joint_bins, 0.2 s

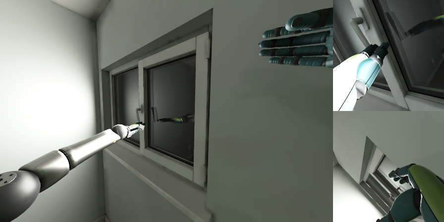R joints 42 118 22 125 90 -29 134, 311 -213 1630, 52 85 10, 79 -53 31, 96, tips 15 -12 123, 21 106 124, 4 106 125, -13 107 122, -28 104 102. L joints 105 14 -99 42 -106 25 -133, 873 85 1290, 56 -33 -76, -81 -3 -59, 29, tips 56 -104 74, 26 -143 96, 5 -153 102, -17 -145 97, -39 -121 88. Camera 141 -9 1517, 99 -10 -8, -10 -99 0

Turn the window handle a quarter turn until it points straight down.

128 128 128 128 128 128 128 255 128 128 128 128 128 128 128 128 128 128 128 128 128 128 128 127 123 130 117 140 130 99 78 128 128 128 128 128 128 128 128 128 128 128 128 128 129 130
